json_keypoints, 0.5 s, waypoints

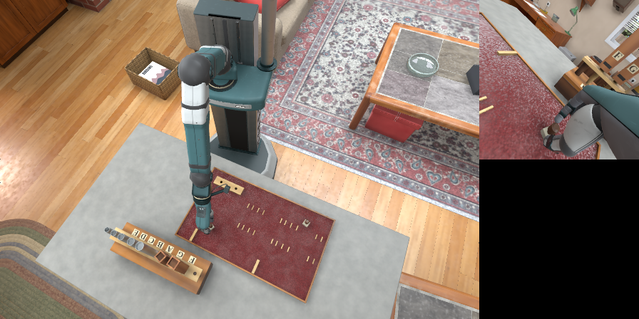R 635 96 39, 2 9 -100, 100 2 2, 15, tips 15 26 125, 15 68 126, 7 43 70. Base. Camera 861 331 1154, -42 -15 -89, -24 97 -5
{"arm": {"points": [633.6, 85.4, 158.6, 618.2, 95.5, 38.7, 652.7, 96.2, 39.3], "thumb": [15.3, 26.0, 124.6], "index": [15.1, 68.4, 125.6], "middle": [6.7, 42.6, 70.4]}, "base": [0.0, 0.0, 0.000]}

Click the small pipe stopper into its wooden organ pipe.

{"arm": {"points": [633.3, 85.3, 172.8, 618.3, 95.3, 53.0, 652.1, 96.0, 53.6], "thumb": [15.1, 26.3, 124.6], "index": [15.1, 67.1, 125.4], "middle": [5.9, 43.2, 74.1]}, "base": [-0.1, 0.0, 0.000]}
